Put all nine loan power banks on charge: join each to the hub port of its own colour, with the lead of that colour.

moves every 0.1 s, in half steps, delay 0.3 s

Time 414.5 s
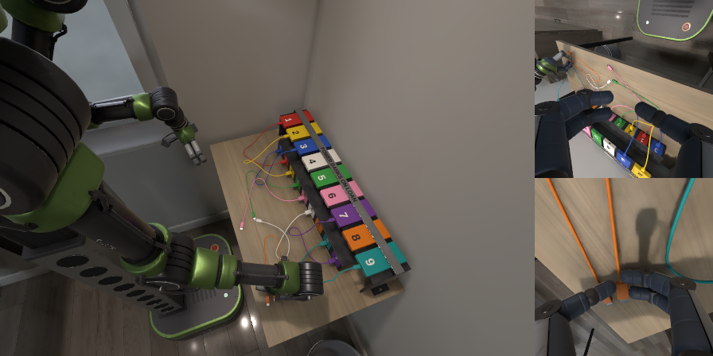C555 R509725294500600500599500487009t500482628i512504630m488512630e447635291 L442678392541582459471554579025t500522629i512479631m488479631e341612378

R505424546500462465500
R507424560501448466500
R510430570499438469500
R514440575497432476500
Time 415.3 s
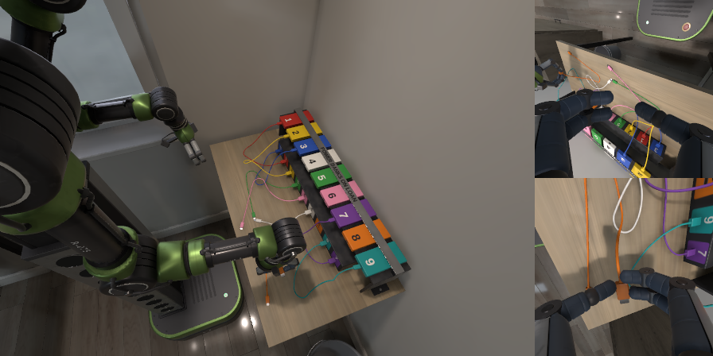C555 R513703312530595508588469537009t500482628i512504631m488512630e430635288 L441678392541582459471554579025t500522629i512479631m488479631e342612378

R510488589487430498500
R508502591484430503500
R508510591483430507500
R509520593481432512500
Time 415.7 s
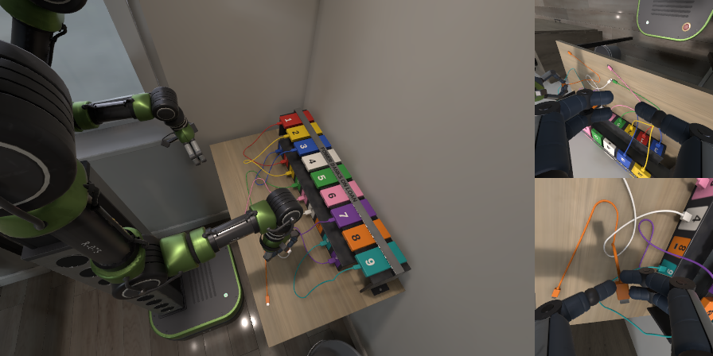C555 R515699328528595515562470572009t500482628i512504631m488512630e436635289 L442678392541582459471554579025t500522629i512479631m488479631e342612378

R513524594476436518500
R519530592471440523500
R525534591471444527500
R536540585475442522500
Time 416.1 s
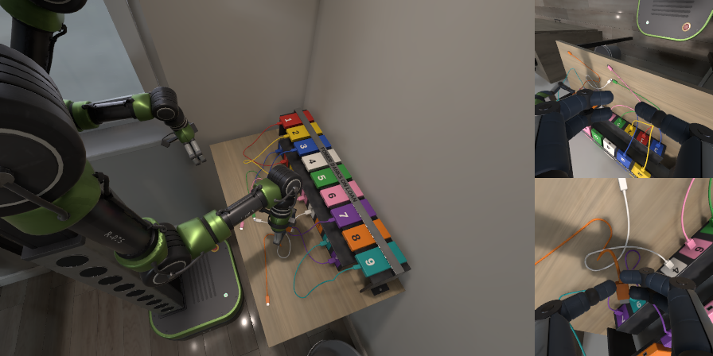C555 R516702344516598513529483594009t500482628i512504631m488512630e447635298 L442678392541582459471554579025t500522629i512479631m488479631e341612378

R546544572485438513500
R561552530495444506500
R570558483502454501500
R564558448506472500500
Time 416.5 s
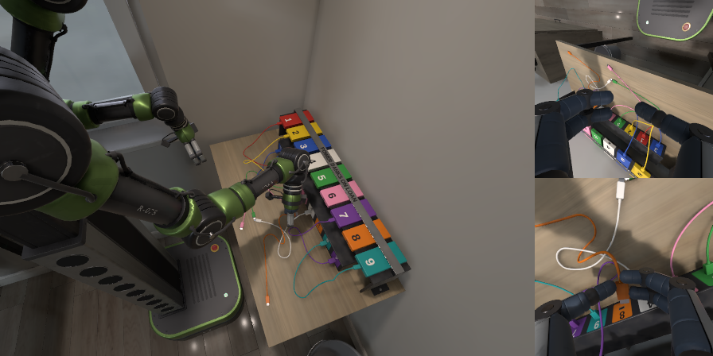C555 R522709360500600500494500600009t500483628i512504631m488513630e464628317 L442678392541582459471554579025t500522629i512479631m488479631e341612378

R552554437508486498500
R537546441506496498500
R524536455506500498500
R512520471
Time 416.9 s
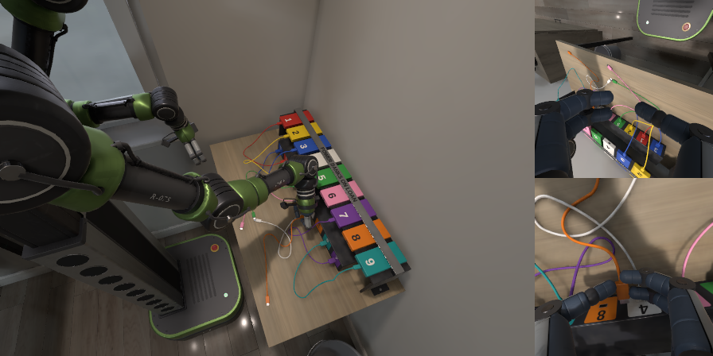C555 R534719355499600502473498596009t500483628i512504631m488513630e471625319 L442678392541582459471554579025t500522629i512479631m488479631e341612378

R504508486
hold
hold
hold
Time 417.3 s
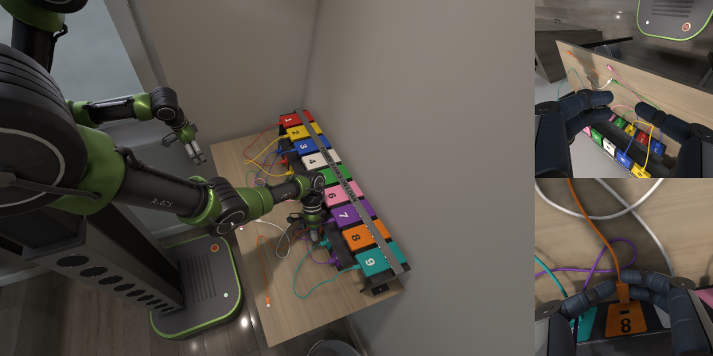C555 R537723349499600504472495596009t500483628i512504631m488513630e473624317 L442678392541582459471554579025t500522629i512479631m488479631e341612378

hold
hold
R497498497
hold
hold
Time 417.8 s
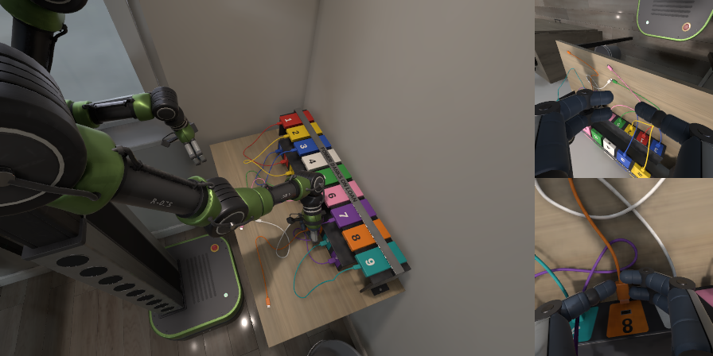C555 R537723349499600504473496596009t500483628i512504631m488513630e473624317 L442678392541582459471554579025t500522629i512479631m488479631e342612378

hold
R504494499499498504500
R509490502500496508500
R511490503
R511494503499498504500
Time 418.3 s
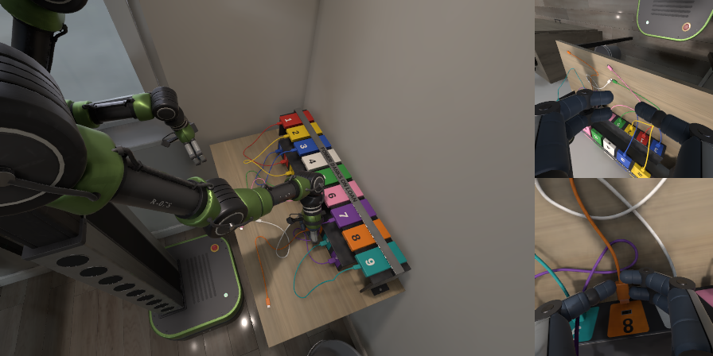C555 R537723349499600504472496596009t500483628i512504631m488513630e473625317 L442678392541582459471554579025t500522629i512479631m488479631e342612378

R509498502
R509498502
R509498502
R509500502
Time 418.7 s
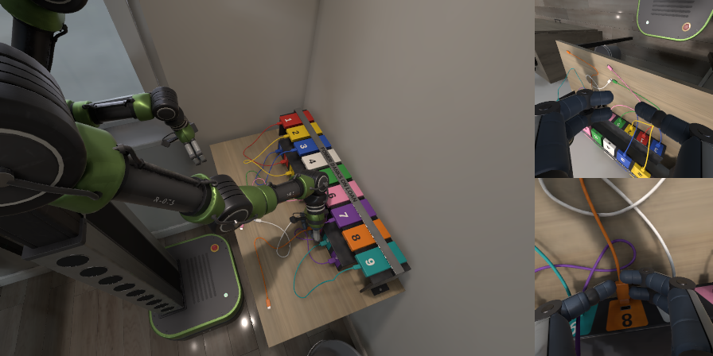C555 R539722349495600504471495596009t500483628i512504631m488513630e477622319 L442678392541582459471554579025t500522629i512479631m488479631e341612378

R509500502
hold
R507498502
R509496502
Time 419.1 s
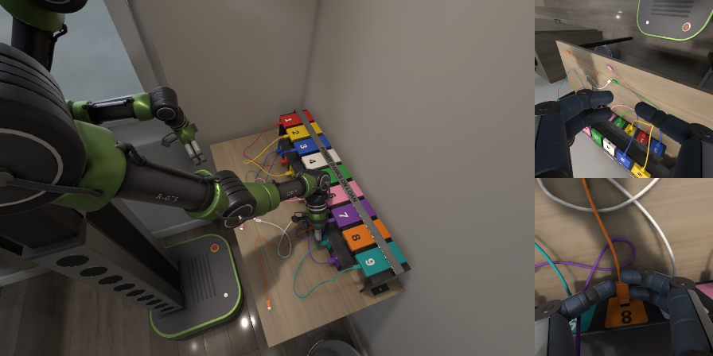C555 R540723350496600504471495596009t500483628i512504631m488513630e478621321 L442678392541582459471554579025t500522629i512479631m488479631e341612378

R511496503503500495500
R511494503505500490500
R511494503508498483500
R513492502509498481500
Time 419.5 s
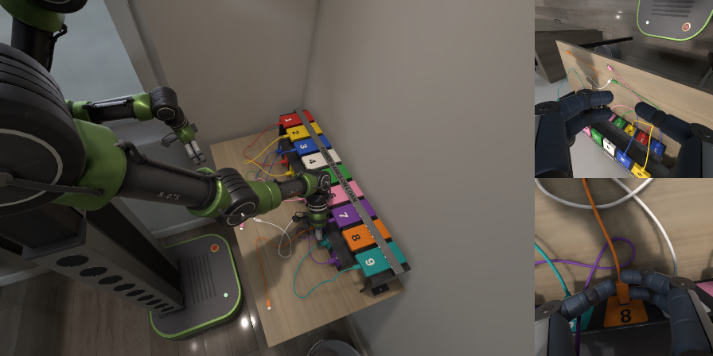C555 R541723350496600504471495596009t500483628i512504631m488513630e479621321 L442678392541582459471554579025t500522629i512479631m488479631e341612378

R514494504508496479500
R514494506509494481500
R517496508506490486500
R517496509504488493500
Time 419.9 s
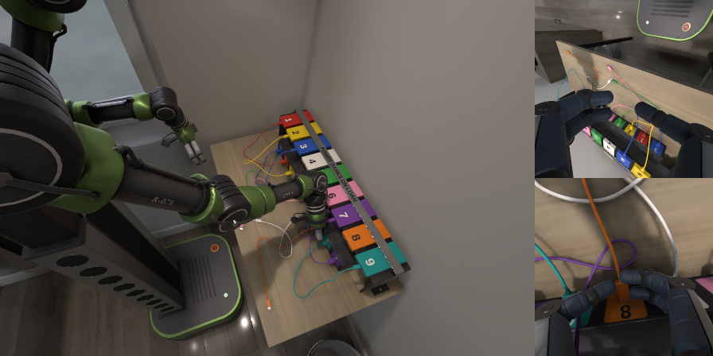C555 R542722350506600507470495595009t500482628i512503630m488513630e472625317 L441678392541582459471554579025t500522629i512479631m488479631e341612378

R520496511503488497500
R522496510501490498500
R522496510
hold
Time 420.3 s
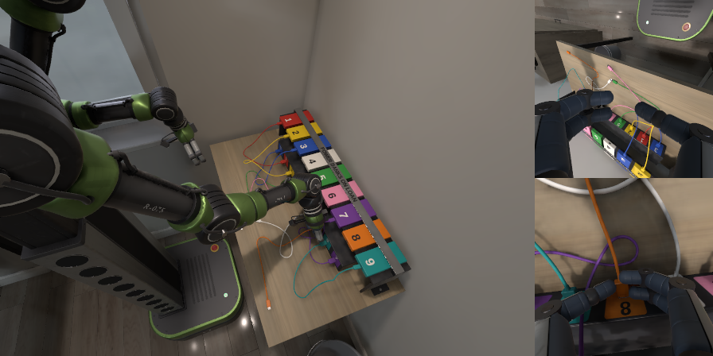C555 R543722350513599511465494593008t500482628i512503630m488512630e469627314 L441678392541582459471554579025t500522629i512479631m488479631e341612378

hold
hold
hold
R507494504
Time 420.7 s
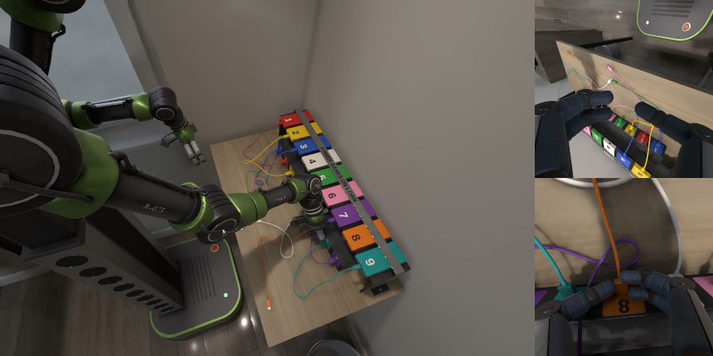C555 R544722351513599511462495592008t500482629i512504630m488511630e470627315 L441678392541582459471554579025t500522629i512479631m488479631e341612378

R501494502
R498494501t500502500i500501500m500501500
R496496501t500501500i500508500m500504501
Rt500498501i500514500m500508501
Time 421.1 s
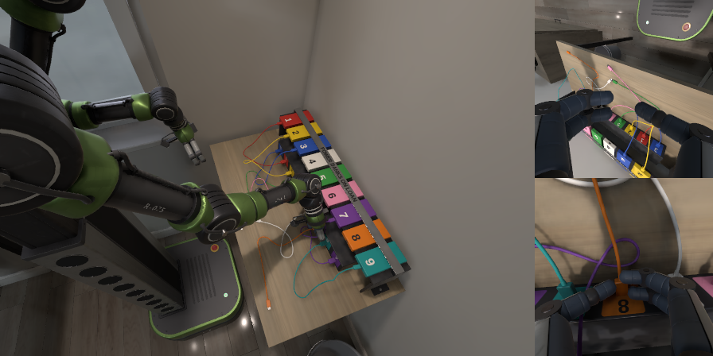C555 R544722351513598511462495592008t500482629i512504630m488511630e469627314 L441678392541582459471554579025t500522629i512479631m488479631e341612378

Rt500497500i500515500
Ri500512500
Ri500505500
Ri500501500
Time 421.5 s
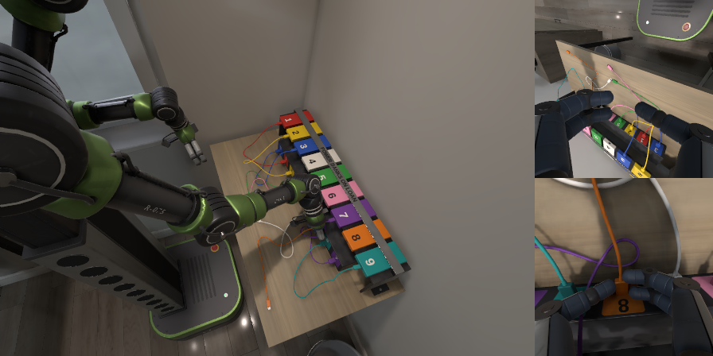C555 R543722351513598512462494592016t500481630i512512630m488516630e468628314 L442678392541582459471554579025t500522629i512479631m488479631e342612378

R498496499
R497486497499502496500
R493474498498504492500t500499500i500501500m500502500
R491460497495508489500
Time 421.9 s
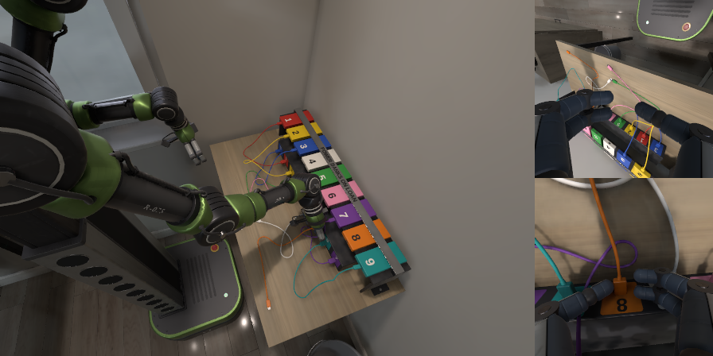C555 R543722351513598512462494592023t500479629i512520630m488519631e468628314 L442678392541582459471554579025t500522629i512479631m488479631e342612378

R489454497495508489500
R493464496495506491500
hold
hold
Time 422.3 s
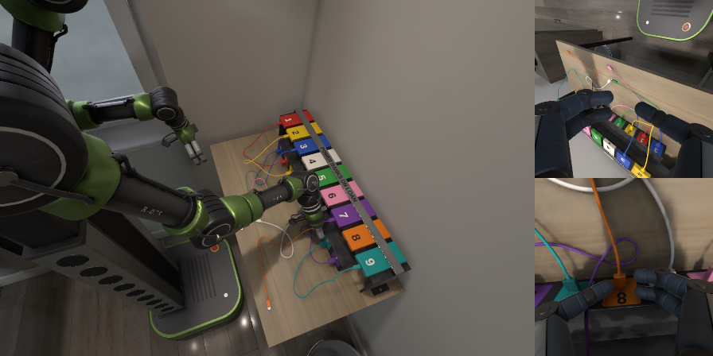C555 R543717351518598509464498593025t500478629i512520630m488520631e464629311 L442678392541582459471554579025t500522629i512479631m488479631e342612378

hold
hold
hold
R476494490
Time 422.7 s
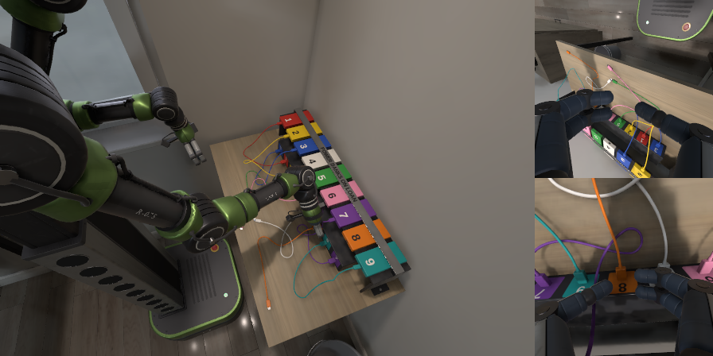C555 R542714351521597508466500594026t500478629i512521630m488521631e462630311 L442678392541582459471554579025t500522629i512479631m488479631e341612378

R453488481500504500500
R428484469499520502500
R418480462499540504500
R414478455498556509500
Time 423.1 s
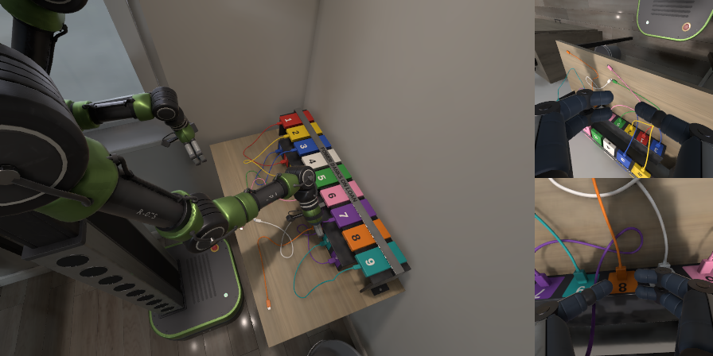C555 R540713350521597508466500594026t500478629i512521630m488521631e459631308 L442678392541582459471554579025t500522629i512479631m488479631e341612378

R416478450498566509500
R418478443501568510500
R423480435504568507500
R427484421511566503500
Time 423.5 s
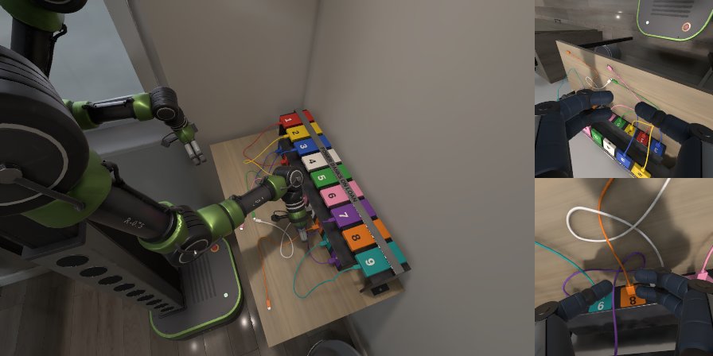C555 R526710343520598502490500599026t500478629i512521630m488521631e451634303 L442678392541582459471554579025t500522629i512479631m488479631e342612378

R432492412518566497500
R441500405521566494500
R451508404520566496500
R462514407515566500500
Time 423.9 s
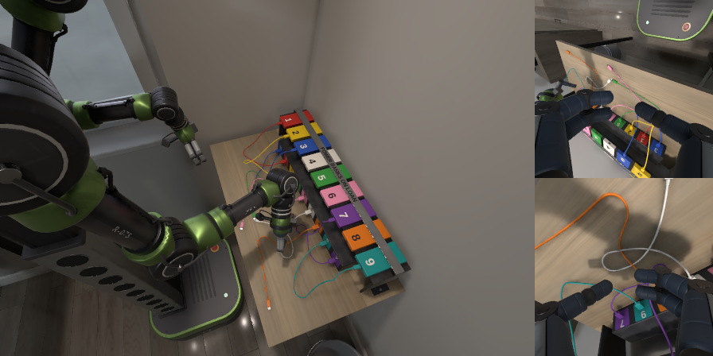C555 R513707331517599499530496595026t500478629i512521630m488521631e442635293 L442678392541582459471554579025t500522629i512479631m488479631e342612378

R471520408511568503500
R481524408508568506500
R486528408509568508500
R490528411507566510500
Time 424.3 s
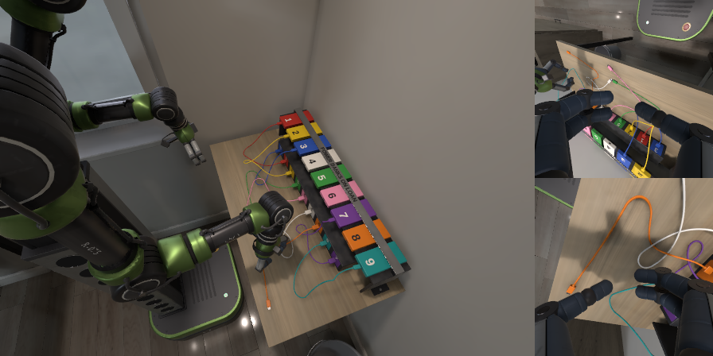C555 R505708315519598503565485574026t500478629i512521630m488521631e430635286 L441678392541582459471554579025t500522629i512479631m488479631e342612378

R494530414507564510500
R496526424505550509500
R498522436502534508500
R499514461500518506500
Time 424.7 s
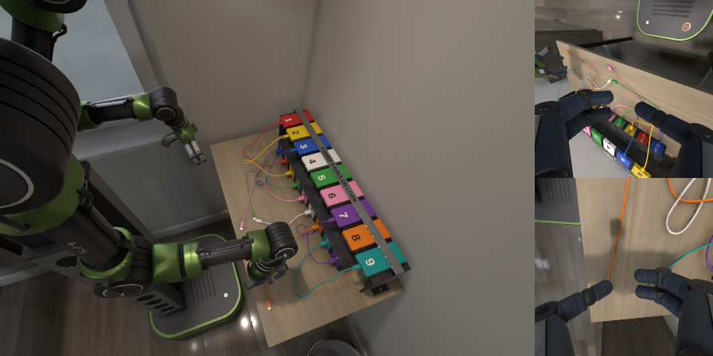C555 R502713299515599501590486541026t500478629i512521630m488521631e428635289 L442678392541582459471554579025t500522629i512479631m488479631e342612378

hold
hold
hold
hold
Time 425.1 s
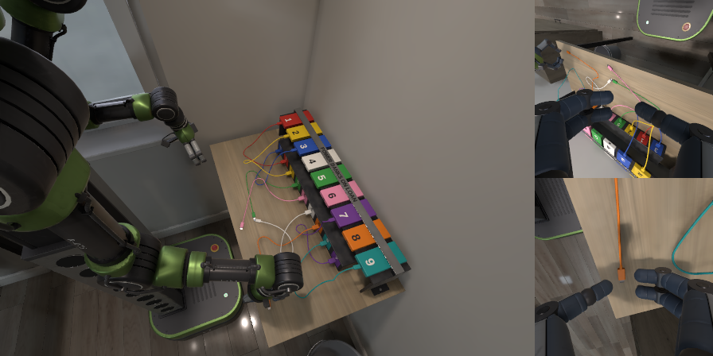C555 R502717288511599501597490521026t500478629i512521630m488521631e431635291 L442678392541582459471554579025t500522629i512479631m488479631e341612378

hold
hold
R502500501
hold
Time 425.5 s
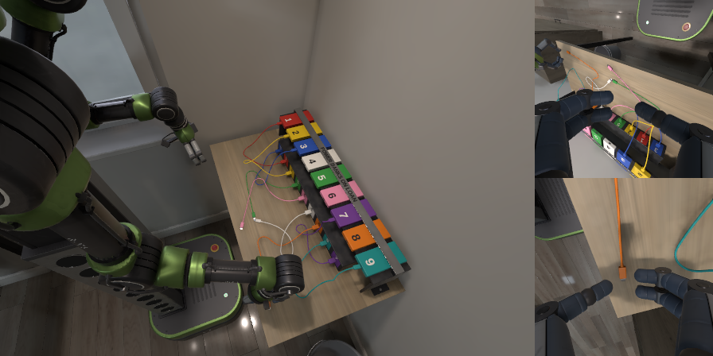C555 R501717288510599500597490521026t500478629i512521630m488521631e431635291 L442678392541582459471554579025t500522629i512479631m488479631e342612378

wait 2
R500512500501500504500
R502528499501502510500
R504538499500504515500
R506540498500504515500
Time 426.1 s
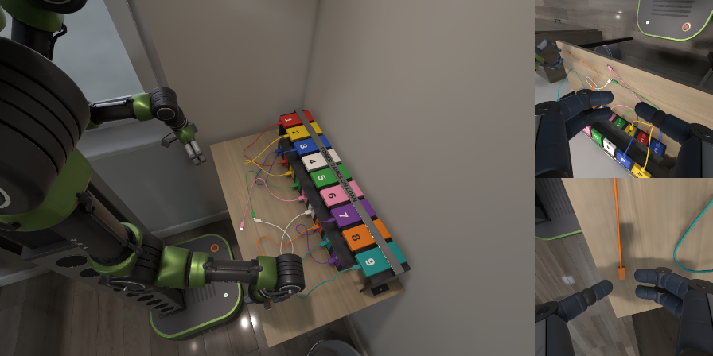C555 R502717288510599500597490521026t500478629i512521630m488521631e431635291 L442678392541582459471554579025t500522629i512479631m488479631e342612378

R504540499499502511500
R500538500
R498532501
R498524501
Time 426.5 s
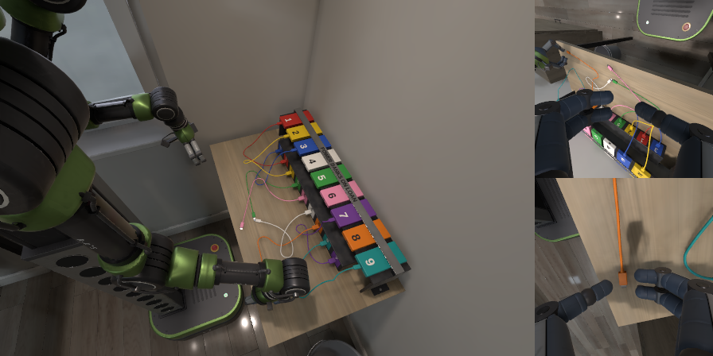C555 R502724288502600500598498519026t500478629i512521630m488521631e439635291 L442678392541582459471554579025t500522629i512479631m488479631e341612378

R500514500
R500510500t500503501i500496500m500496500
Ri500495500m500495500
hold
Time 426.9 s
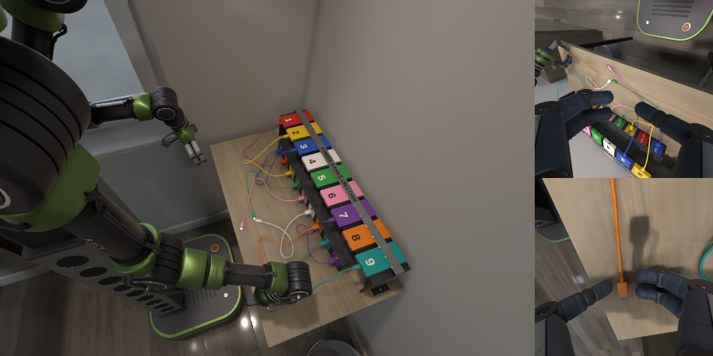C555 R502728288500600500598500519025t500479628i512521630m488521631e442635291 L442678392541582459471554579025t500522629i512479631m488479631e342612378

Rt500503501i500495500m500495500
Ri500495500m500495500
R502508499t500503501m500495500
Rt500503502i500496501m500495501
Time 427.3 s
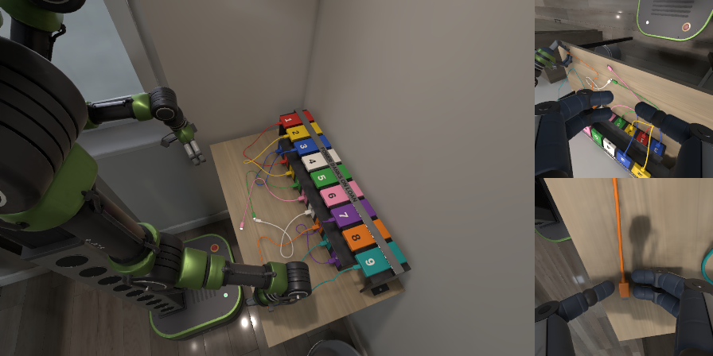C555 R502729288500600500598500519018t500481628i512516630m488517630e442635291 L441678392541582459471554579025t500522629i512479631m488479631e341612378

Ri500496501m500496501
Rt500502502i500496500m500495500
Rt500498502i500495500m500501500
Ri500495500m500501500
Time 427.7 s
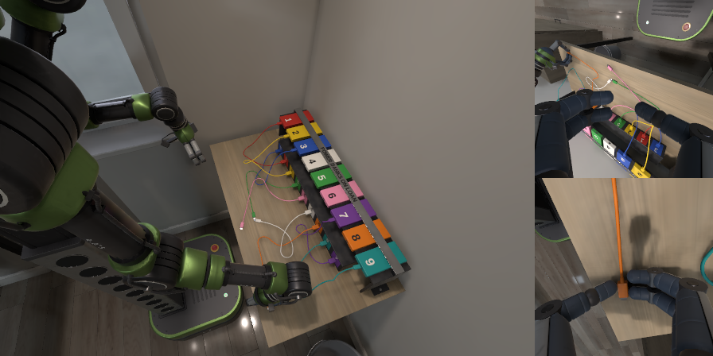C555 R502729288500600500598500519010t500484628i512512630m488511630e442635291 L441678392541582459471554579025t500522629i512479631m488479631e342612378

Ri500495500
Ri500495500
Ri500495500
Ri500495500
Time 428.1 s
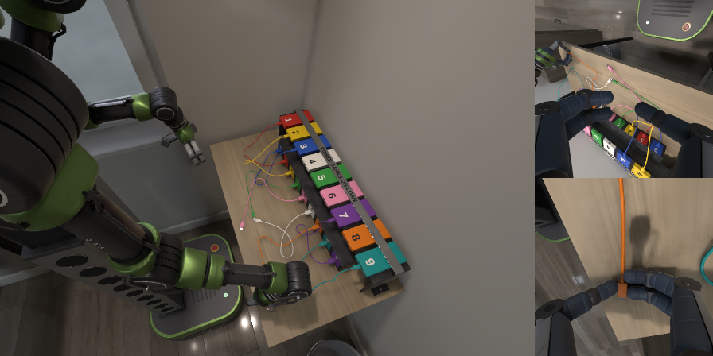C555 R502729288501600500598500519008t500484628i512507631m488511631e442635291 L441678392541582459471554579025t500522629i512479631m488479631e342612378

Rt500499501i500499500m500499500
Rt500502500i500499499m500497499
Rt500503499i500498498m500496498
hold
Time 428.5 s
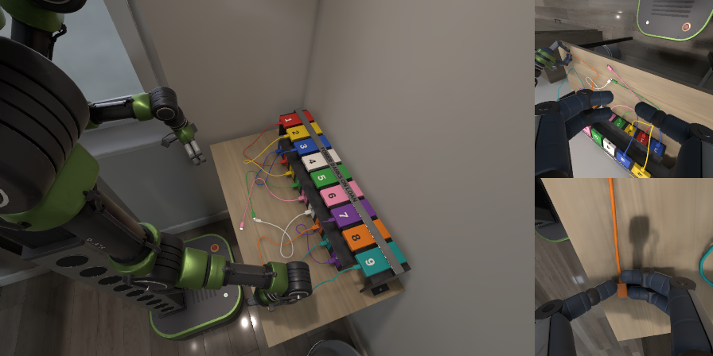C555 R502728288501600500598500519007t500484628i512504631m488511631e442635291 L441678392541582459471554579025t500522629i512479631m488479631e342612378

hold
R500500500
R500494500
R500488500
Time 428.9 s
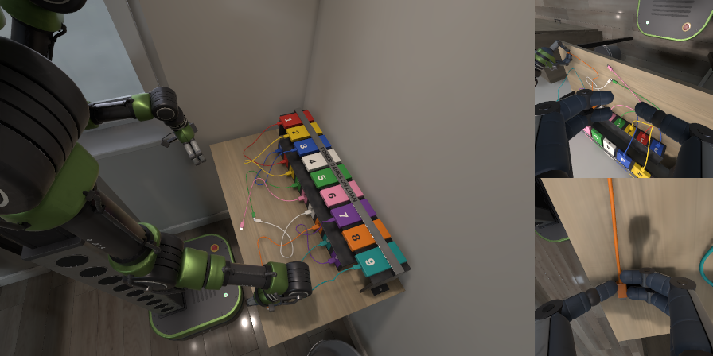C555 R502729288501600500598499519006t500484627i512504630m488510630e442635291 L441678392541582459471554579025t500522629i512479631m488479631e342612378

R498480499
R498476499
R498472501
R504462505502498491500
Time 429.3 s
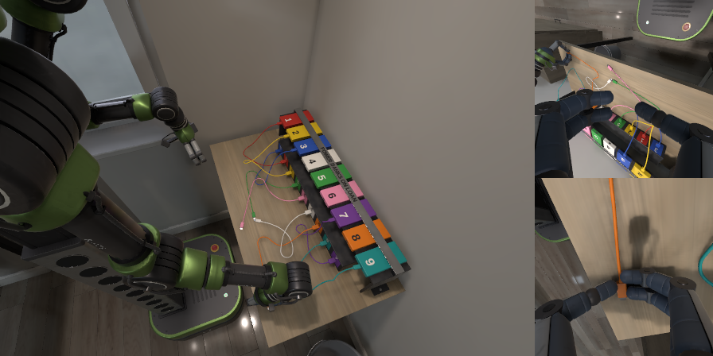C555 R503728288501600500598499519006t500484628i512504630m488510630e441635291 L442678392541582459471554579025t500522629i512479631m488479631e341612378

R510452512501492483500
R514438519499476475500
R522428525498458473500
R528426531497444476500
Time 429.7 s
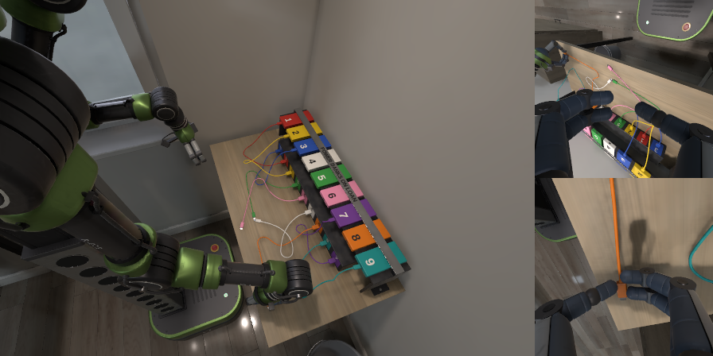C555 R503722289503600500598497520006t500484628i512504630m488510630e436635291 L442678392541582459471554579025t500522629i512479631m488479631e341612378

R533430534496438480500
R535438535494434487500
R540442538491432492500
R545446539489432497500
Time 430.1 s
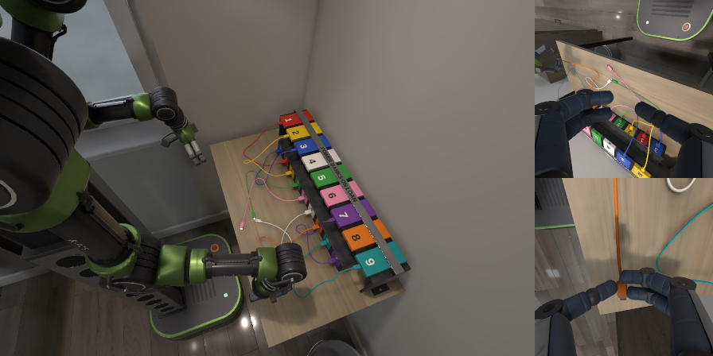C555 R507710293518598502588483544006t500484628i512504630m488510630e429635289 L441678392541582459471554579025t500522629i512479631m488479631e342612378

R550450542488434501500
R553456545487434506500
R560462547487434512500
R565472550487436519500
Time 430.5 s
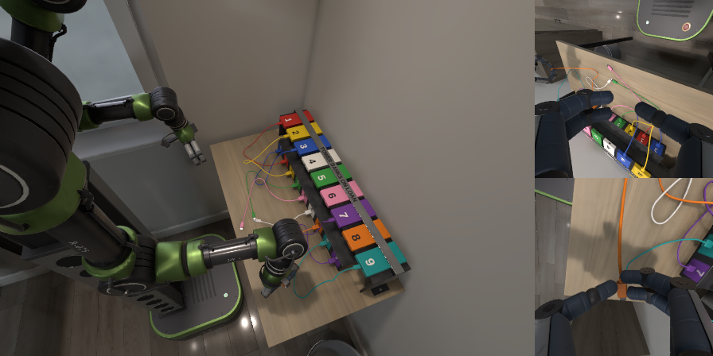C555 R515699300521598505562483576006t500484628i512504630m488510630e432635289 L442678392541582459471554579025t500522629i512479631m488479631e342612378

R571480550486440525500
R573490549488440522500
R574496547492438515500
R576504546496436507500
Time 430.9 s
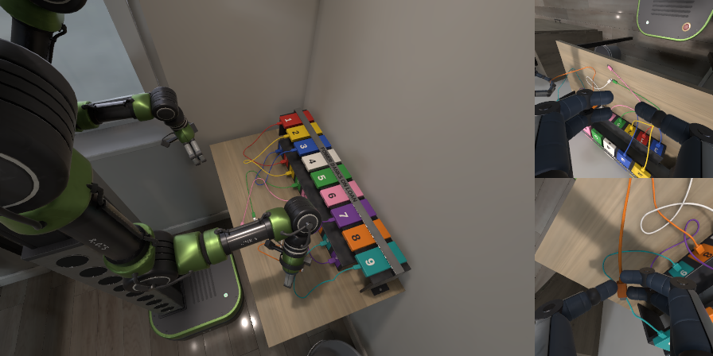C555 R525693308511599504528493596006t500484628i512504630m488510630e446635294 L442678392541582459471554579025t500522629i512479631m488479631e341612378

R580508545501436502500
R579512541504450499500
R573514537506466498500
R560514528506482498500
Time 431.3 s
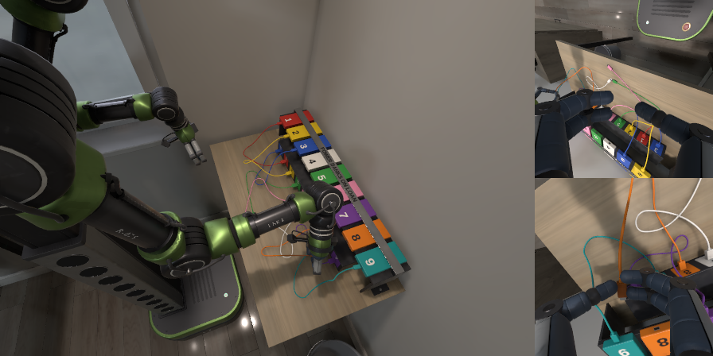C555 R539693317500600501491499600006t500484628i512505630m488510630e459633300 L442678392541582459471554579025t500522629i512479631m488479631e341612378

R548512521504490499500
R527506513
R512502505
hold
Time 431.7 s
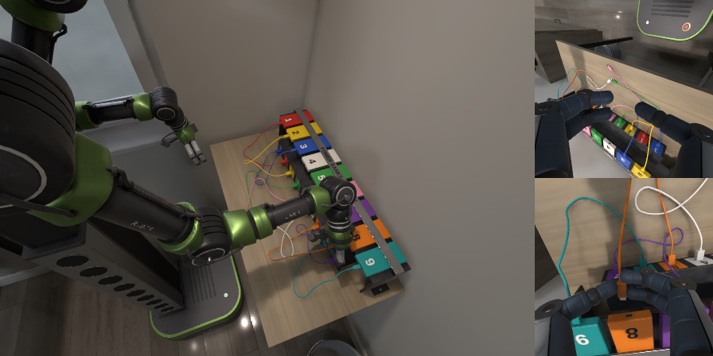C555 R551696323500600503471497596006t500484628i512505630m488510630e469629304 L442678392541582459471554579025t500522629i512479631m488479631e341612378

hold
hold
hold
hold
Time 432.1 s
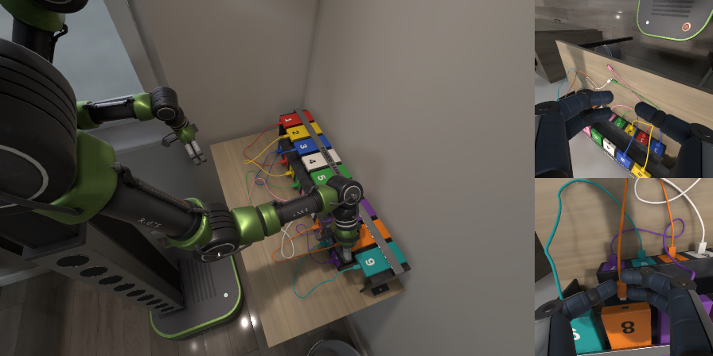C555 R554696324500600504469496595006t500484628i512505630m488510630e470629305 L442678392541582459471554579025t500522629i512479631m488479631e341612378

R503496503494494502500
R506494505490490503500
R510494505490490503500
R509496503
R507498504
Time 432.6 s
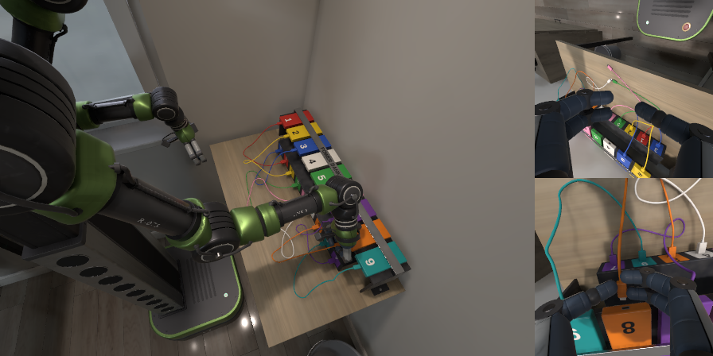C555 R554696325500600502468498595006t500484628i512505630m488510630e471628305 L442678392541582459471554579025t500522629i512479631m488479631e342612378

R507498502
R507500502
R507502502
hold
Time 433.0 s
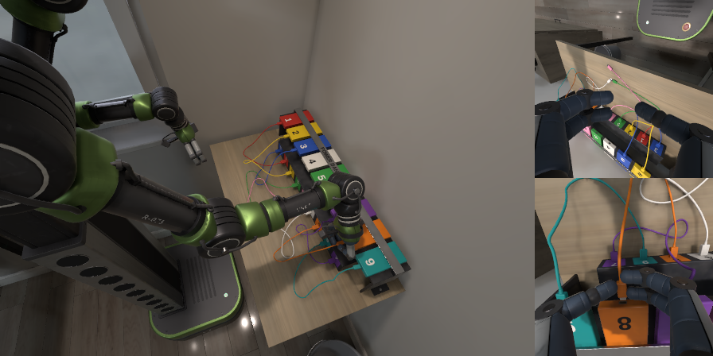C555 R556696325499600499465501594006t500484628i512505630m488510630e473627307 L442678392541582459471554579025t500522629i512479631m488479631e342612378

R502500501
hold
hold
hold
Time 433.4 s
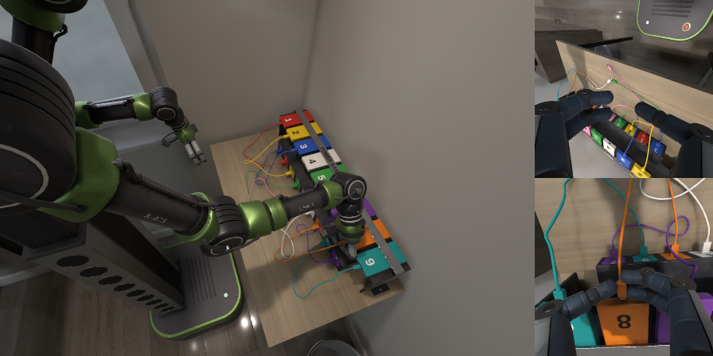C555 R557696326498600499465501594006t500484628i512504630m488510630e475626307 L442678392541582459471554579025t500522629i512479631m488479631e342612378

R502498501
R505498503
R507498502
R509498503501500496500
R509496503507500481500
R509496503513498465500
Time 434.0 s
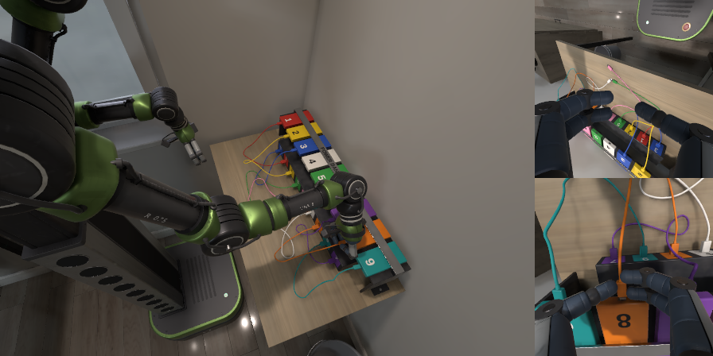C555 R558696326498600499465501594006t500484628i512504630m488510630e475626308 L442678392541582459471554579025t500522629i512479631m488479631e341612378

R509494503517494453500
R512492505519490451500
R512492507515488460500m500499499
R515492508512488471500
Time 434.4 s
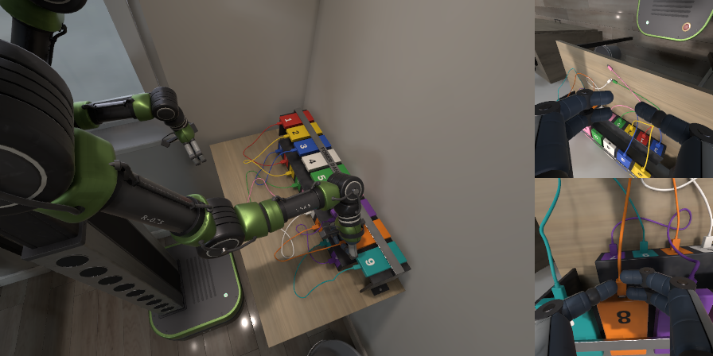C555 R559696326511599503464501593006t500484628i512504630m488509630e467630304 L442678392541582459471554579025t500522629i512479631m488479631e341612378

R515496508
R517496508504494493500t500502500
hold
hold
